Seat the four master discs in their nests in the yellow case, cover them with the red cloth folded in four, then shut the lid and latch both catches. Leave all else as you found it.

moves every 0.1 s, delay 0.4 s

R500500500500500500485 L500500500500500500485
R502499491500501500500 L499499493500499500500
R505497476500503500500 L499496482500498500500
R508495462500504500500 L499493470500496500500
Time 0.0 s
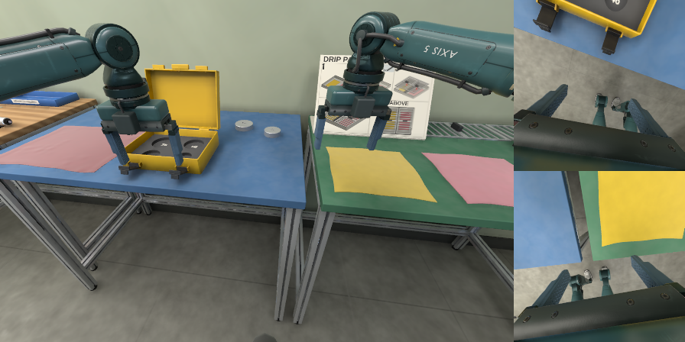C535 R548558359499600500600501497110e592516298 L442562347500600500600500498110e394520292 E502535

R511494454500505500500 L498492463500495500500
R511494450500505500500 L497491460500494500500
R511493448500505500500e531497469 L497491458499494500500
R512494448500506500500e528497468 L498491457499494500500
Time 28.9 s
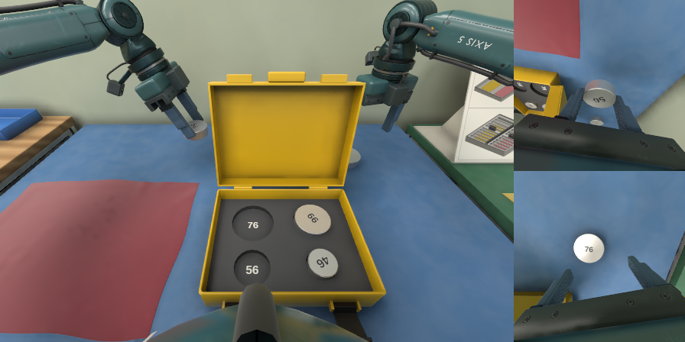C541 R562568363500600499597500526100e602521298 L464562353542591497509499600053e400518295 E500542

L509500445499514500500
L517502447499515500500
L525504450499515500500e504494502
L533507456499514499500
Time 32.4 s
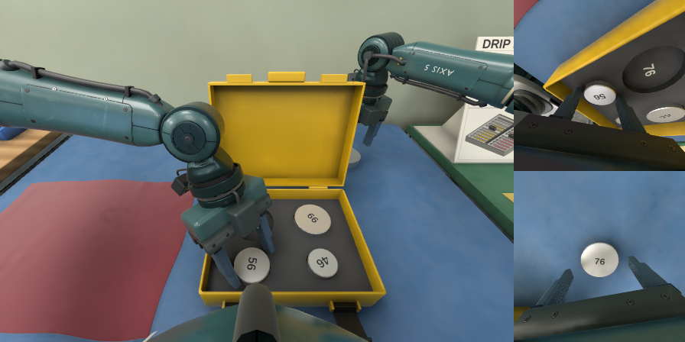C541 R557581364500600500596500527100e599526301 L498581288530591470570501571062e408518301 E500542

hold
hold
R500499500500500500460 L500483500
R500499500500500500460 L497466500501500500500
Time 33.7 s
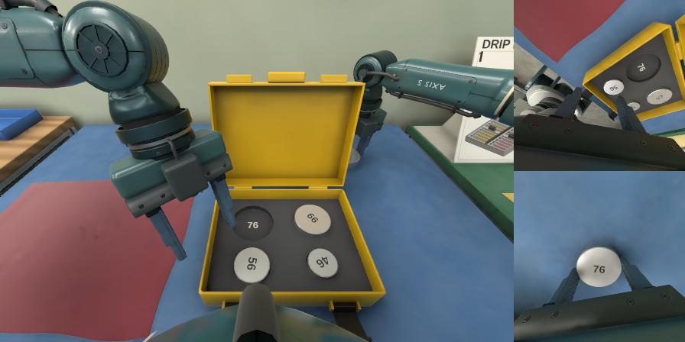C541 R557587364500600500596500527074e599529301 L480562289521595477580497560062e395510289 E500542

R501468500 L450485503509512506500
R506456500 L459488503508510505500e483509472
R513452499500501500500 L469491502505508504500
R524462491500502500500 L484495502502504503500
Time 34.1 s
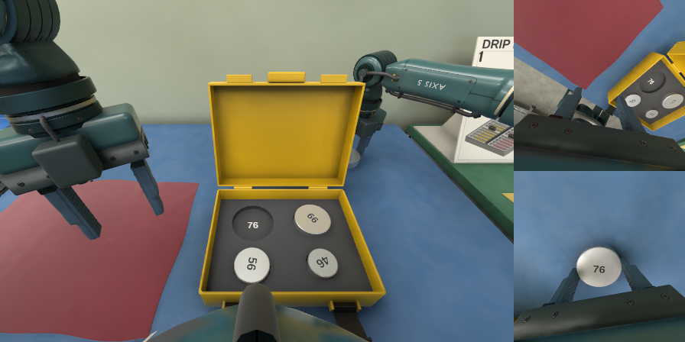C541 R557587364500600500596500527074e599529301 L457554290509599489590496543062e381514274 E500542

R532473480500503500500
R525485465500503500500
R512491452500503500500
R503495447500503500500e531498465
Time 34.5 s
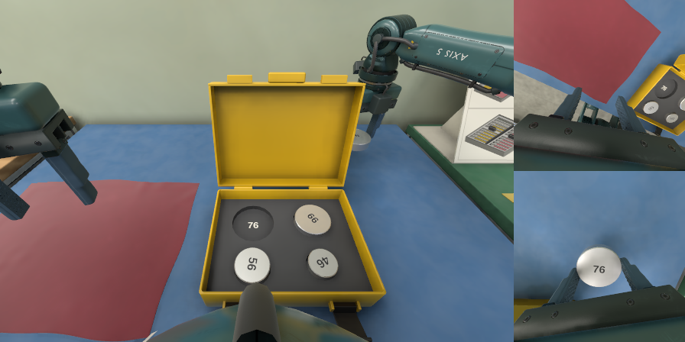C541 R560570364500600500596500526074e599522300 L439549291501600500596499528062e373519262 E500542

R500496446500503500500e526499467
R498497446500503500500
R495497447499504500500
R485499451499504500500
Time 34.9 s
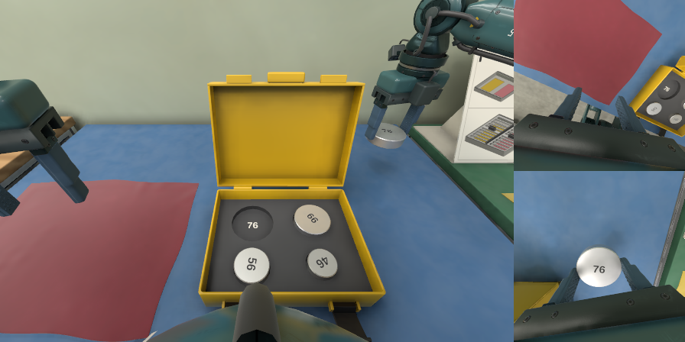C541 R570562350500600500598500522074e612520288 L437549291500600500596500527062e373519261 E500542

R473501457500503500500
R460503470500503500500
R451504482499503501500e481484523
R446505491499503501500e473481531
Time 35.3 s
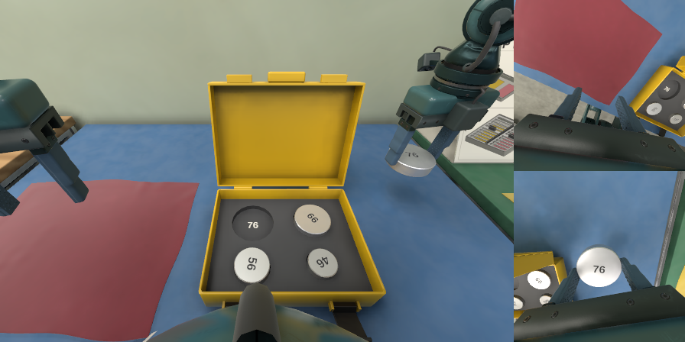C541 R570561326500600501599500517074e623521274 L437549291500600500596500528062e373519262 E500542

R445505496500503501500e467483535
R445506497500503501500e463485535
R445506498500503501500e460486533
R445506498500502501500e456488531
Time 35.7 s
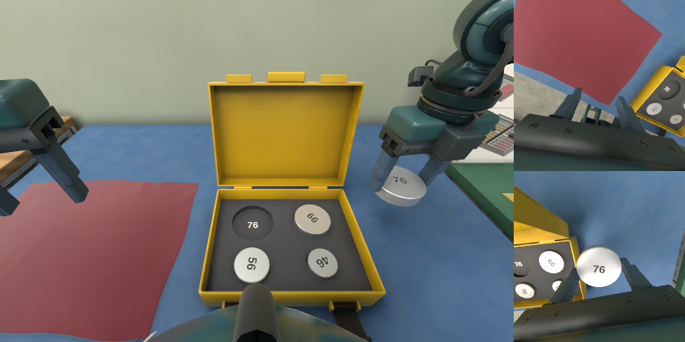C541 R554562312501600500599499512074e620518277 L437548291500600500596500528062e373519262 E500542

R445506498500502501500e452491529
R445506498500503501500e451493525
R445506497500503501500e450494521
R453508497500502501500e455497516
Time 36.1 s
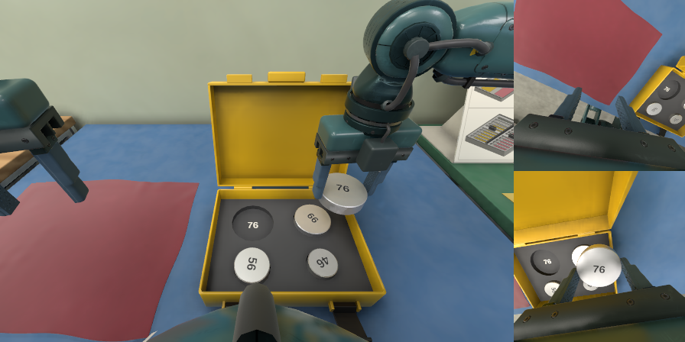C541 R531565310501600501600499507074e604511292 L437549291500600500596500528062e373519262 E500542

R462510498500502501500e464501512
R477515499e477505508
R489519499e489508506
R497513500e497506503
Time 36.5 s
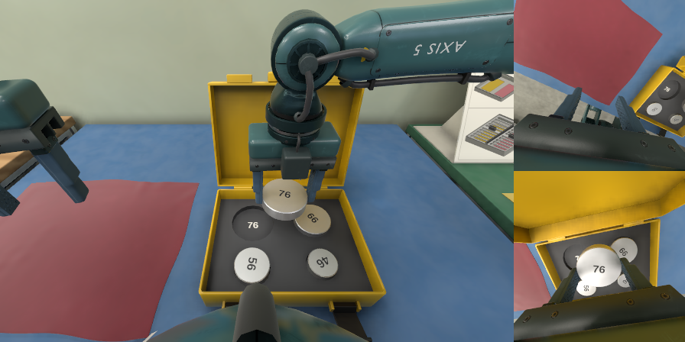C541 R508568309501600501600499503074e583507302 L437549291500600500596500528062e373519262 E500542

R499504500e499501501
hold
hold
hold
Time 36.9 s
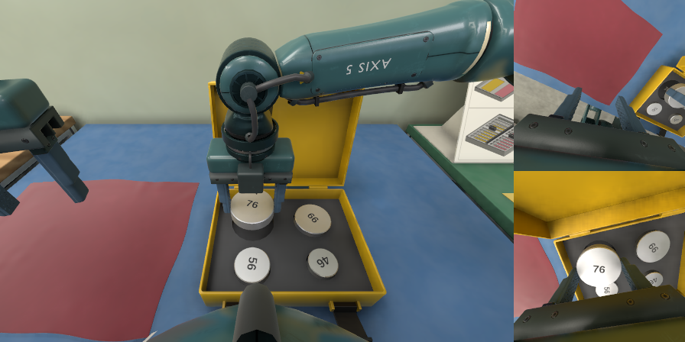C541 R497574308501600501600499501074e572509306 L437549291500600500596500528062e373519262 E500542

hold
hold
R501505499
R502511499
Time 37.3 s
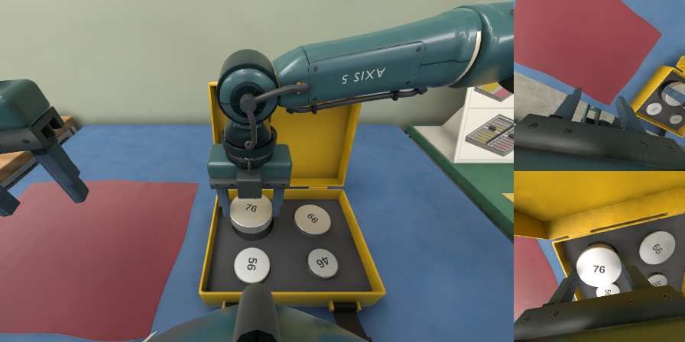C541 R497576309500600501600500501074e572510307 L437549291500600500596500528062e373519262 E500542

R502511499
R501508500
R501506500
R500505500
R500503500
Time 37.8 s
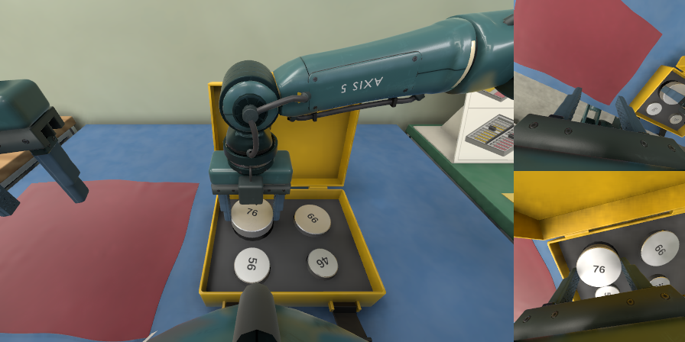C541 R497579308500600501600500501074e572511307 L437549291500600500596500528062e373519262 E500542

hold
hold
hold
hold
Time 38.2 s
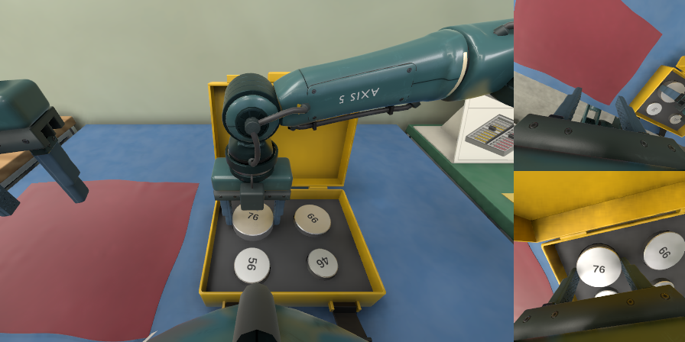C541 R498582308500600501600500501074e572512308 L437549291500600500596500528062e373519262 E500542

hold
hold
R500499499
hold
R500499499499500500500
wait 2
R500501499
R500504499500500500510
R500503499500500500508
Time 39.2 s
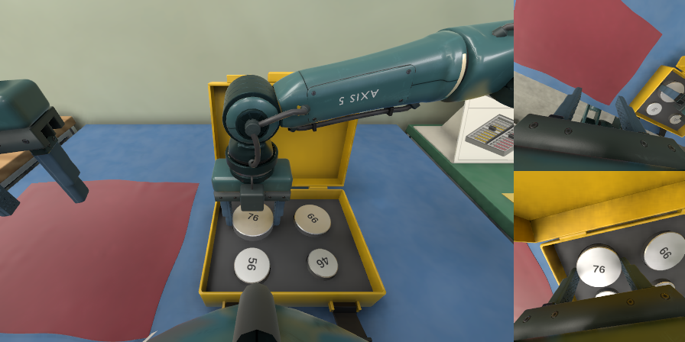C541 R498582308500600500600500501074e572513308 L437549291500600500596500528062e373519261 E500542

hold
hold
hold
hold
hold
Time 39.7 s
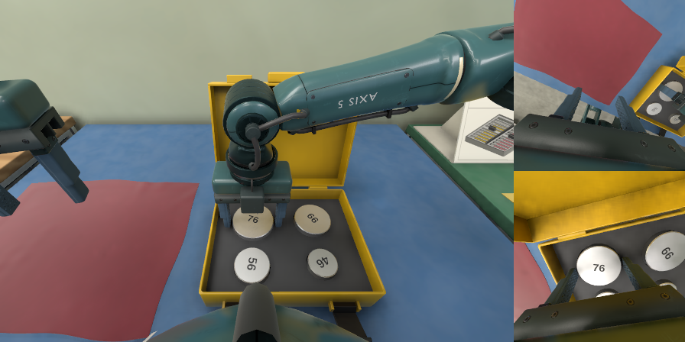C541 R498583308500600501600500501082e572513308 L437549291500600500596500528062e373519262 E500542

hold
R500484500 L498501502501495500483
R502468500500501500500 L496502504501490500500
R506464500500504500500 L495503506500486500500
R511470501500508500500e512483489 L494503507499483500500
R514480501500513500500 L494503508500482500500
R517488499500517500464 L494503508500482500500
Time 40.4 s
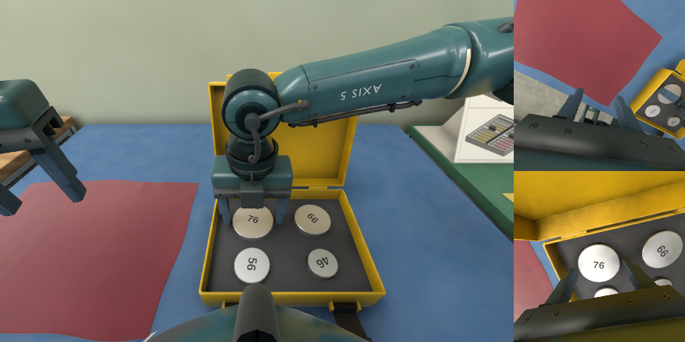C541 R498578308500600500600500501082e572512308 L437549292500600501595500533053e373519261 E500542

R519494499500518500500 L494504508500482500500
R520495500499518500500 L494504507500482500500
R519495500499518500500 L494503507500482500500
R520495499500518500500 L494503508500481500500
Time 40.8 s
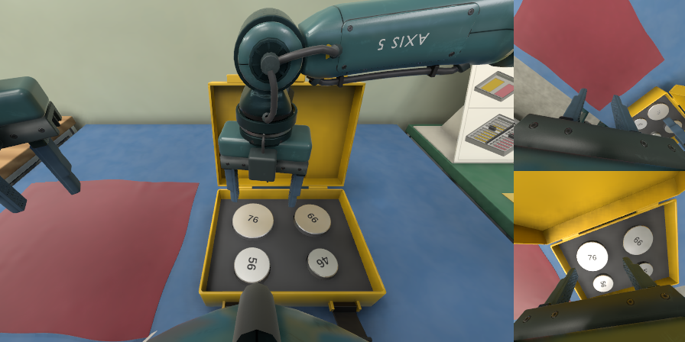C541 R503566308500600501599500485082e577505303 L434550295500600500583500555045e373520261 E500542

R520496499500518500500e518494487 L494503508500482500500
R520496499500518500500 L494503507500482500500
R520495500500519500500 L493503507500482500500e499500497
R520495500500518500500 L494503508500482500500e499498497
